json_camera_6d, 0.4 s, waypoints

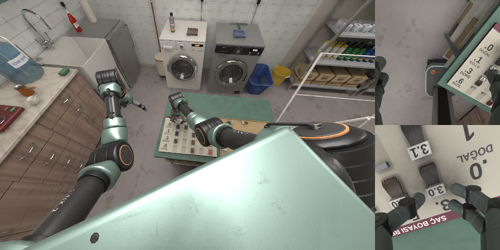R -68 -26 911, -2 51 86, -92 -34 18, 31, tips 0 -25 146, 12 25 147, -12 22 146. L -313 -66 703, 0 50 87, 91 -35 20, 126, tips 0 75 145, 12 -74 147, -12 -74 147. Base. Head -24 60. Camera 829, 0 -50 -87
{"right": {"position": [-0.068, -0.026, 0.911], "rotation": [-0.387, 0.789, -0.477, -0.922, -0.342, 0.184], "gripper": 0.031, "thumb": [0.000, -0.025, 0.146], "index": [0.012, 0.025, 0.147], "middle": [-0.012, 0.022, 0.146]}, "left": {"position": [-0.313, -0.066, 0.703], "rotation": [-0.409, -0.791, 0.455, 0.913, -0.354, 0.204], "gripper": 0.126, "thumb": [0.000, 0.075, 0.145], "index": [0.012, -0.074, 0.147], "middle": [-0.012, -0.074, 0.147]}, "base": [0.000, 0.000, 0.000], "head": [-0.419, 1.048]}

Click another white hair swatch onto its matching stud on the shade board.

{"right": {"position": [-0.090, -0.030, 0.916], "rotation": [-0.386, 0.782, -0.489, -0.920, -0.367, 0.138], "gripper": 0.034, "thumb": [0.000, -0.026, 0.146], "index": [0.012, 0.026, 0.147], "middle": [-0.012, 0.024, 0.147]}, "left": {"position": [-0.313, -0.066, 0.703], "rotation": [-0.408, -0.792, 0.454, 0.913, -0.354, 0.204], "gripper": 0.126, "thumb": [0.000, 0.075, 0.145], "index": [0.012, -0.074, 0.147], "middle": [-0.012, -0.074, 0.147]}, "base": [0.000, -0.001, 0.000], "head": [-0.419, 1.048]}
